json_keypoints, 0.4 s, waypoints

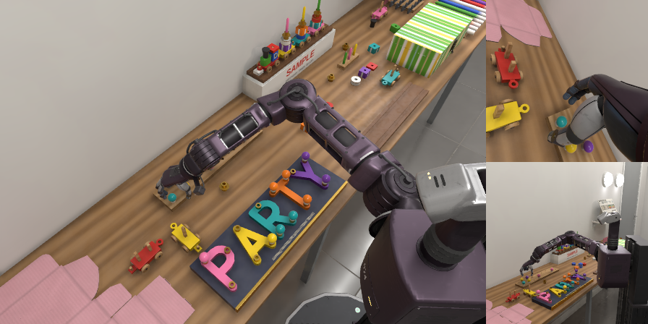R 582 -280 124, 0 1 -100, 100 -6 0, 53, tips 13 6 105, 20 72 105, 6 72 105, -8 34 55, -18 33 50. Base. Camera 370 271 994, 3 -61 -79, -100 -4 -1
{"arm": {"points": [582.2, -280.9, 243.9, 545.8, -278.1, 123.8, 619.1, -282.4, 123.9], "thumb": [12.9, 6.0, 104.7], "index": [19.7, 72.1, 105.1], "middle": [5.7, 72.0, 105.4], "ring": [-8.0, 33.8, 55.5], "little": [-17.9, 32.6, 49.9]}, "base": [0.0, 0.0, 0.000]}

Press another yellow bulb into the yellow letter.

{"arm": {"points": [629.2, -366.4, 231.8, 593.3, -364.1, 111.5, 666.7, -368.4, 112.0], "thumb": [13.0, 6.1, 104.7], "index": [20.1, 72.3, 105.1], "middle": [5.7, 72.0, 105.5], "ring": [-8.0, 33.8, 55.3], "little": [-17.4, 32.3, 49.9]}, "base": [-0.1, -0.1, 0.000]}
